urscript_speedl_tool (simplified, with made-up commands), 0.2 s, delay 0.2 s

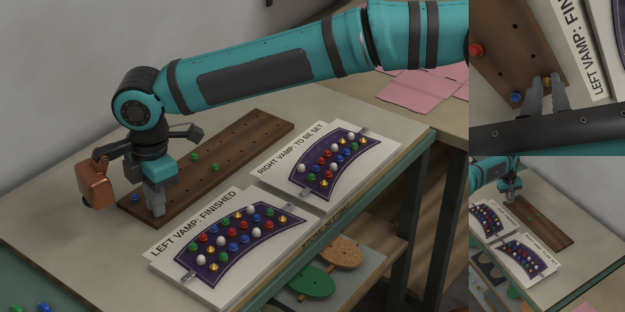R -161 803 962, 0 100 0, 57 0 -82, 14. Camera 1648, -2 59 81, 100 3 0

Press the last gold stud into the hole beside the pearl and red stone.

speedl(in_tool([0.033, 0.003, -0.091, 0.00, 0.00, 0.00]), a=5)
rq_move(255)
